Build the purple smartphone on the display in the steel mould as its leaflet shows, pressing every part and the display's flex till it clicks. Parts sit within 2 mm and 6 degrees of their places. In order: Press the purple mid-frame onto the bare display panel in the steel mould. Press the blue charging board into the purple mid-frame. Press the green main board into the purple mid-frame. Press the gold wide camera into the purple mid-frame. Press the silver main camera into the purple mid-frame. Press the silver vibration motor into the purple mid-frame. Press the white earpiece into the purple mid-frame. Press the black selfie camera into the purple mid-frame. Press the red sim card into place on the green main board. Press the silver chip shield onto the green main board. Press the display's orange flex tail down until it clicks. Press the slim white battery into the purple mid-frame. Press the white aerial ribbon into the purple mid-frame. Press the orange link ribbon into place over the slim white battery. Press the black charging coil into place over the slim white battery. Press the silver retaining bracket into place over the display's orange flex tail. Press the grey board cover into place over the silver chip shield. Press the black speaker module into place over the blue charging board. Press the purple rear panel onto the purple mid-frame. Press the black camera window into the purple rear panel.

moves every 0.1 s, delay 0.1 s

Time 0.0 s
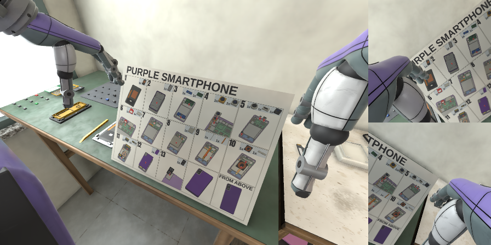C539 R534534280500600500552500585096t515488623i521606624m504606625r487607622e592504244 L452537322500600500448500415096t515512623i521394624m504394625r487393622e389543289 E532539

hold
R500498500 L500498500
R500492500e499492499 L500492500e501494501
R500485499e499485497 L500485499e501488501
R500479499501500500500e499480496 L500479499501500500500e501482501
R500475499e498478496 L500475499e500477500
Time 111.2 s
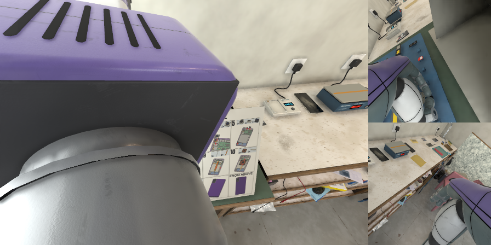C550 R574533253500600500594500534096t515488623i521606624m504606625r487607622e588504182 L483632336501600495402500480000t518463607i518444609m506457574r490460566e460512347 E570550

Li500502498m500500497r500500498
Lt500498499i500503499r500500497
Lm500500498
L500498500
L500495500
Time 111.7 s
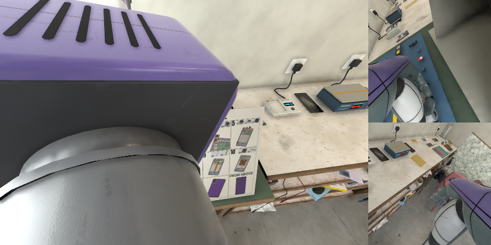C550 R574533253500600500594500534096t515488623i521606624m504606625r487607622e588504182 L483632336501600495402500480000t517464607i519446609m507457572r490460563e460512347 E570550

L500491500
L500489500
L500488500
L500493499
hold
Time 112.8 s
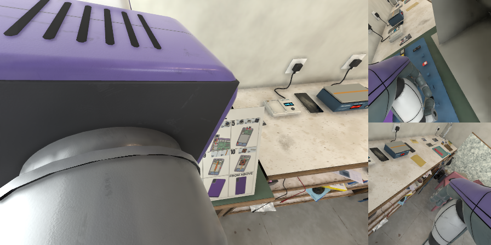C550 R574533254500600500594500534096t515488623i521606624m504606625r487607622e588504182 L482625336501600495402500480000t517464607i519446609m507457571r490460563e462505345 E570550

L455493487499499500500
L448498485
L445500483500499500500
L446501483500499501500
L448501482
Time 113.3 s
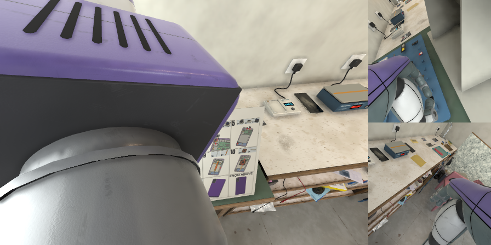C550 R574533254500600500594500534096t515488623i521606624m504606625r487607622e588504182 L459621329501600495402500479000t517464607i519446609m507457571r490460563e460508346 E570550

L449501482500499501500
L449503482
L451510482
L458516485500499501500
L476518491
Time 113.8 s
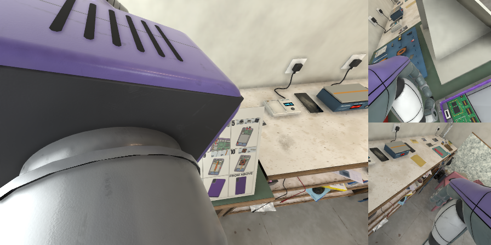C550 R574533253500600500594500534096t515488623i521606624m504606625r487607622e588504182 L431623319500600495403499478000t517464607i519446609m507457571r490460563e452527346 E570550

L492517497
L500511500
hold
hold
L500500500
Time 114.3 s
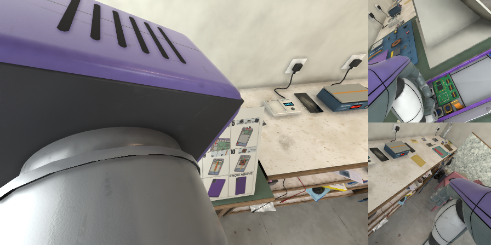C550 R574533253500600500594500534096t515488623i521606624m504606625r487607622e588504182 L424630316500600495403499477000t517464607i519446609m507457571r490460563e448536344 E570550

hold
L500502500500502500500
L500503499500504500500
L499504499
L499503500i500502499m500500499
Lt500499500i500501500m500500499
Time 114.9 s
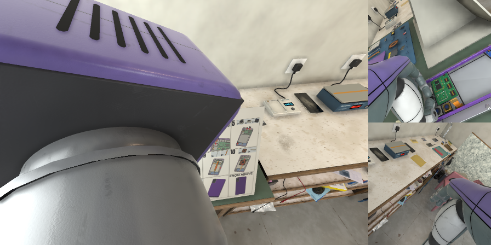C550 R574533253500600500594500534096t515488623i521606624m504606625r487607622e588504182 L424631316500600495402499480000t517464607i519446609m507457571r490460563e448537344 E570550

Lt500501500i500499500m500500501
Li500498500m500500501
Lt500502500i500497500
L500501500t500503500i499496501
Lt500502500
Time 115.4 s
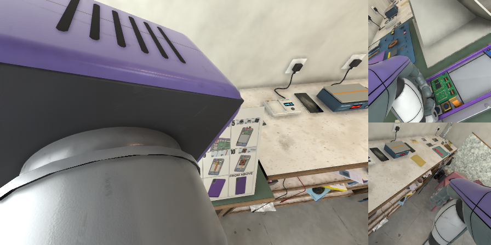C550 R574533254500600500594500534096t515488623i521606624m504606625r487607622e588504182 L424631316500600495402499480000t517465607i519445608m507456571r490460563e448537344 E570550

Lt500500499i499496501
Lt500499500
Li499496501
hold
Li499497502
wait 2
L500499500
L501498500500501500500t500497499i500501500m500500503r500500503
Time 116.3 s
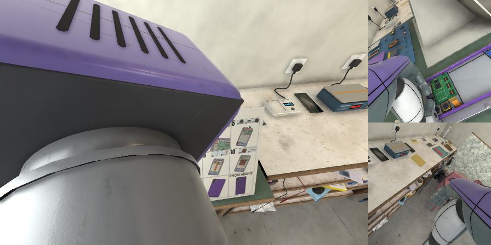C550 R574533253500600500594500534096t515488623i521606624m504606625r487607622e588504182 L424631316500600495402499480002t517466607i518442608m507456571r490460563e448537344 E570550

L501498500499502499500i501503498
L502499500498503497500t500495497i501506496m499500500r500500501
L502500499498504496500t501494497i501507496m500500497r500500497
L502501499498504497500t500502500i500500501m500500501r500500501
L501501500499502498500t500501500i500500501m500500501r500500501
